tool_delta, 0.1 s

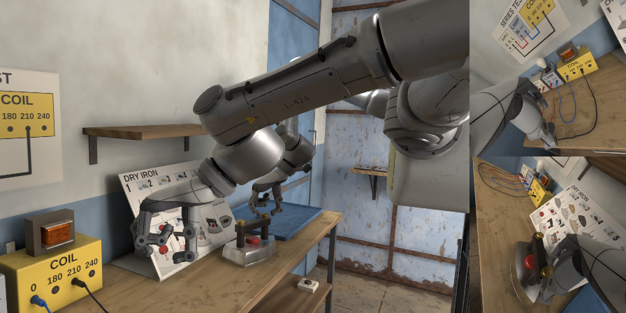R 106 327 1075, 0 100 1, -99 0 -15, 17, tips 16 27 122, 18 74 123, 7 47 79, -11 43 71. L -110 238 537, -16 99 -4, 98 16 -12, 19, tips 16 -26 122, 17 -75 123, 6 -47 80, -11 -43 71. Base. Camera 448, 0 13 99, 100 -3 0

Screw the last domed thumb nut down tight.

R499502499500501450499t500501500i500500500m499500501r500500500 L500500500500500500501t499500500i499500500m500500500r500500500 B500500500
